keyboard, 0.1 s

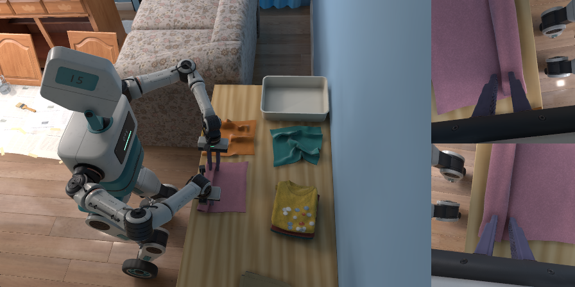R -199 1464 791, -1 97 23, 99 5 -13, 23. L -174 1465 968, -8 97 -21, -99 -5 15, 23. Base. Camera 1493, -9 79 60, 99 11 0

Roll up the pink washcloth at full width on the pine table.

R> d1 r3 s1 k1 e1 l1 z15 L> r3 k1 l1 z15
